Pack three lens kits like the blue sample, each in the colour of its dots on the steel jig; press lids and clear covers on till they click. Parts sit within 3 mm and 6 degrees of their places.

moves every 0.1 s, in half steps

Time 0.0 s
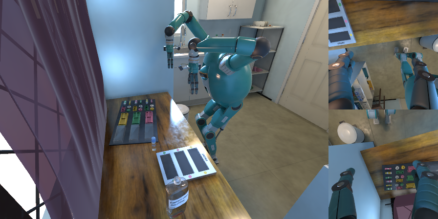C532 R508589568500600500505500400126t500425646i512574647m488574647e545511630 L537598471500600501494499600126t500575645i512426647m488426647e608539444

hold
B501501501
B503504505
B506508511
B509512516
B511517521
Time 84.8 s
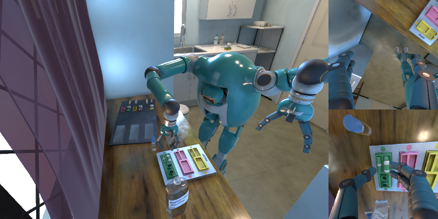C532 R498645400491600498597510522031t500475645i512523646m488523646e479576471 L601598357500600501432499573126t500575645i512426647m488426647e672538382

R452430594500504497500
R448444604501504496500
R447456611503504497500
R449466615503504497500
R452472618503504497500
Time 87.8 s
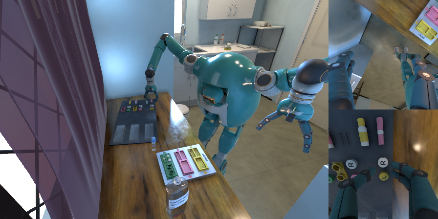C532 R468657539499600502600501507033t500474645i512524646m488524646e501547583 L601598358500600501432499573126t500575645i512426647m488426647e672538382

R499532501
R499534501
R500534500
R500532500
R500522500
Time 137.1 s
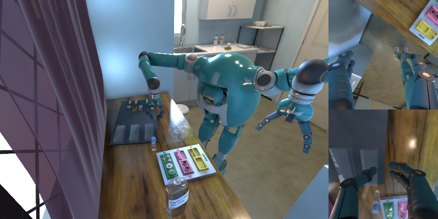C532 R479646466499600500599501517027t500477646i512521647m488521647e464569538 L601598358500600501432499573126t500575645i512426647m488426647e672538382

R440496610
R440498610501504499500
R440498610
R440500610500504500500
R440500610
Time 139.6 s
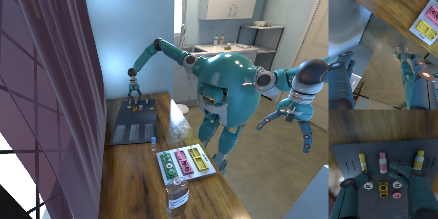C532 R433660554500600500600500507027t500477646i512521647m488521647e487555575 L601598358500600501432499573126t500575645i512426647m488426647e672538382

R500532500
R500522500
R500512500t500504500i500495500m500495500
Rt500505500m500494500
Rt500505500i500495500m500494500
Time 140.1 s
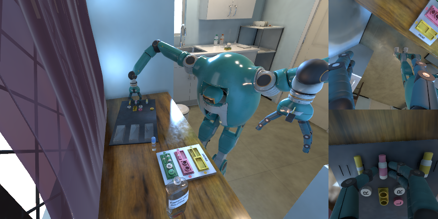C532 R433666554500600500600500507023t500479646i512519647m488519647e485557573 L601598358500600501432499573126t500575645i512426647m488426647e672538382

Rt500505500i500494500m500494500
Rt500505500i500494500m500494500
Rt500501499i500499499m500498499
Rt500505498i500497498m500496498
Rt500509496i500495497m500494497
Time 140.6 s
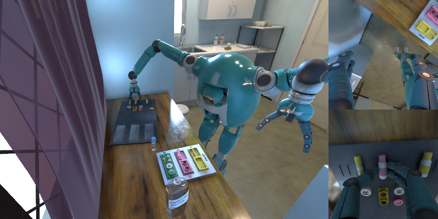C532 R433666554500600500600500507016t500482646i512515647m488515647e485557573 L601598358500600501432499573126t500575645i512426647m488426647e672538382

R500496500t500511496i500493498m500492497
R500476500i500493498
R501456496
R514452475
R528460450499498501500
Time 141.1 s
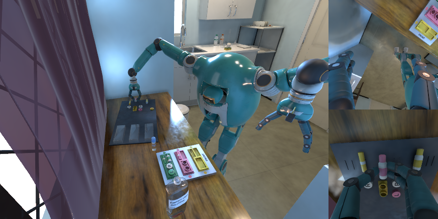C532 R434658551500600500600500507014t500483645i512515646m488514647e489553575 L601598358500600501432499573126t500575645i512426647m488426647e672538382

R545470422499496501500
R559476400499496501500
R564482391499496501500
R564486388497498500500
R564490386497498500500
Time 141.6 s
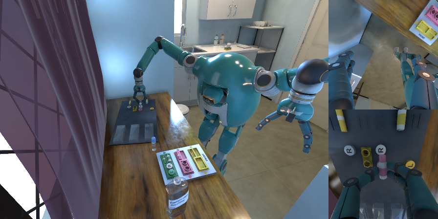C532 R449652525498600499599502510014t500483645i512515647m488514647e489552575 L601598358500600501432499573126t500575645i512426647m488426647e672538382

R564492386496496502500
R565494387496496502500
R564494388
R564496388497498500500e445534438
R565496387496496502500
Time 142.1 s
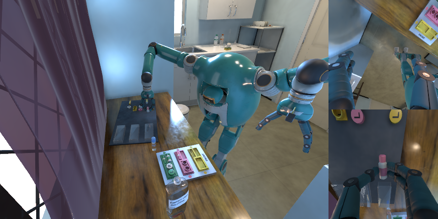C532 R467650494496600497599505513014t500483645i512515647m488514647e477561563 L601598358500600501432499573126t500575645i512426647m488426647e672538382

R564496386496496502500
R564502388497496500500
R564500388
R565500387497498500500e467538372
R565500387496496502500e479532369
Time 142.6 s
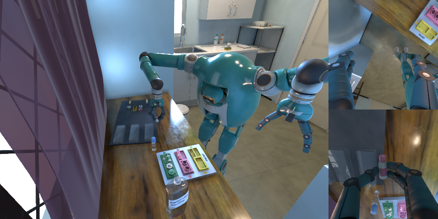C532 R484650462494600494599507516014t500483645i512515646m488514647e464572534 L601598358500600500432500573126t500575645i512426647m488426647e672538382

R564502388496496502500e492532367
R565504387496496502500e503530369
R564506388e517528366
R564504386496496502500e529522371
R567508388496496502500e539522377
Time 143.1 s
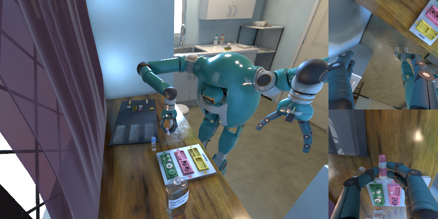C532 R502651430493599491598509519014t500483645i512515647m488514647e466580497 L601598358500600501432500573126t500575645i512426647m488426647e672538382

R564510388496496502500
R563514390496496502500
R559518400
R550520413496498502500
R531524444
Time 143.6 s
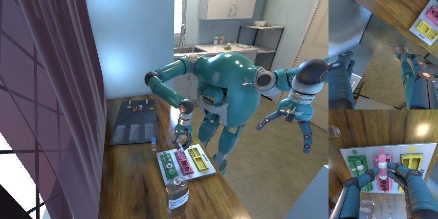C532 R519655402492599489597510521014t500483645i512515647m488514647e481586469 L601598357500600501432499573126t500575645i512426647m488426647e672538382

R514522475497498500500
R502516491
R500508497
hold
hold
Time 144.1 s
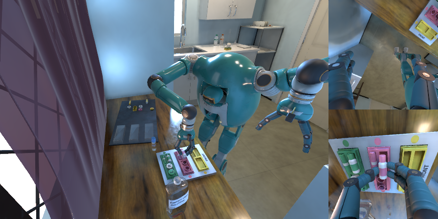C532 R521658398492599488597511522014t500483645i512515646m488514647e484588466 L601598358500600501432499573126t500575645i512426647m488426647e672538382

hold
R500510500500498500500
R500518500500494500500
R500512503
R498504506501498501500
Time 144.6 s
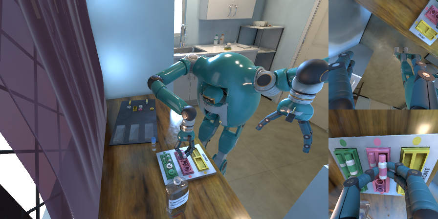C532 R521661399492599488596511525014t500483645i512514646m488514647e484589467 L601598358500600501432499573126t500575645i512426647m488426647e672538382

R499504504510500504500
R501506499519500506500
R501506496516500503500
hold
hold
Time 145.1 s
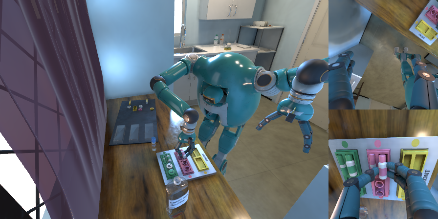C532 R521661399490599498596510526014t500483645i512514646m488514646e488589463 L601598358500600501432499573126t500575645i512426647m488426647e672538382

Rt500508497i500495498m500495498
Rt500503499i500498499m500498499
Rt500499500i500501500m500501500
R500504500t500498500i500502500m500502500
Rt500497500i500504501m500504501
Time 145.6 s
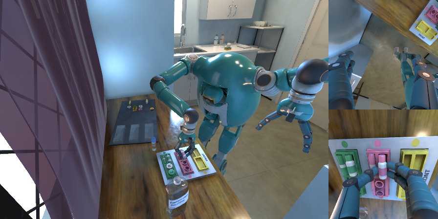C532 R521661399490599498596510526016t500482646i512515646m488515646e488589463 L601598358500600501432499573126t500575645i512426647m488426647e672538382

hold
Ri500503500m500502500
Ri500501500
R499498501t500498500
R499482501500498500500
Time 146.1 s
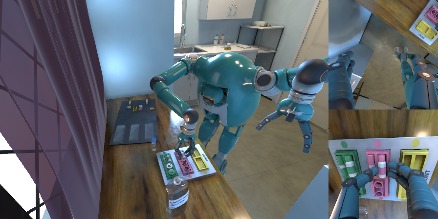C532 R521661399490599498596510526021t500480645i512518646m488518646e488589463 L601598358500600501432499573126t500575645i512426647m488426647e672538382

R493464507500492500500t500498500
R476458530500476500500t500500501m500501500
R457462558500458500500t500496500i500505500m500505500
R440468580501446499500t500495500i500506500m500506500e431464583
R431476593503438497500
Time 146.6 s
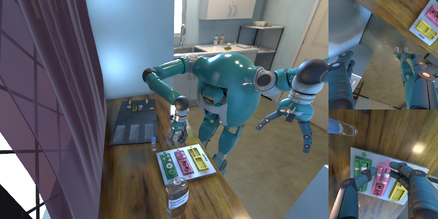C532 R510651413492599494581510557030t500475646i512523647m488522646e476581475 L601598358500600501432499573126t500575645i512426647m488426647e672538382

R427482598503436497500t500498500m500503500
R428486599504436498500
R428488599503436500500
R427490598503436500500
R425492599504436498500e483470621
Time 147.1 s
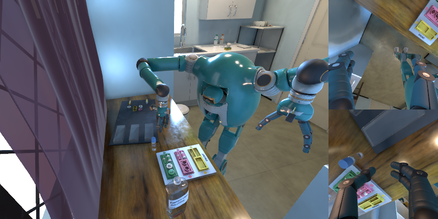C532 R490647440497600493533507594033t500474646i512524647m488524646e463575508 L601598358499600501432499573126t500575645i512426647m488426647e672538382

R427492598504434498500e494468618
R427494598503434500500e504472619
R427496598503436500500e514474611
R427498598504436501500
R427498598503434503500
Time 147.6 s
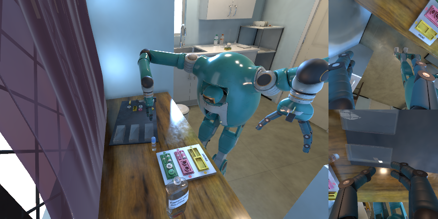C532 R470646468501600496473504596033t500474646i512524647m488524646e465567540 L601598358499600501432499573126t500575645i512426647m488426647e672538382

R427500598501434501500
R425498599501434501500
R425500599503434503500
R428502599503436503500
R428504599503436503500
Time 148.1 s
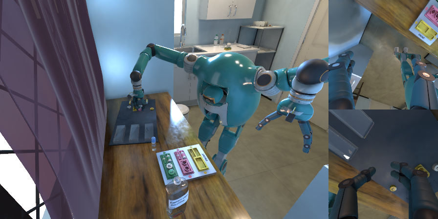C532 R450646496502600499423502564033t500474646i512524647m488524646e475561560 L601598358500600501432499573126t500575645i512426647m488426647e672538382

R427504598503434503500
R427506598501434501500
R427508598501434501500
R427512598500434503500
R431516593500436503500
